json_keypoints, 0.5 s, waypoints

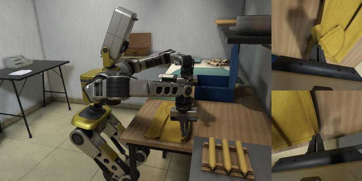R 477 -211 801, 8 0 -100, 100 0 8, 5. L 458 96 853, 8 0 -100, -99 -8 -8, 3. Base. Camera 545 -1042 1307, -31 89 -34, 95 32 -4
{"right": {"points": [467.3, -211.4, 920.5, 464.7, -211.3, 799.9, 489.3, -211.3, 801.9]}, "left": {"points": [448.6, 96.4, 972.3, 446.8, 95.2, 851.7, 470.2, 97.2, 853.7]}, "base": [0.0, 0.0, 0.000]}

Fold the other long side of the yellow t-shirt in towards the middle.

{"right": {"points": [447.5, -212.6, 916.7, 453.5, -212.2, 796.2, 477.5, -212.2, 799.8]}, "left": {"points": [410.3, 95.9, 954.5, 418.3, 93.2, 834.3, 437.7, 98.3, 837.2]}, "base": [-0.2, 0.0, 0.000]}
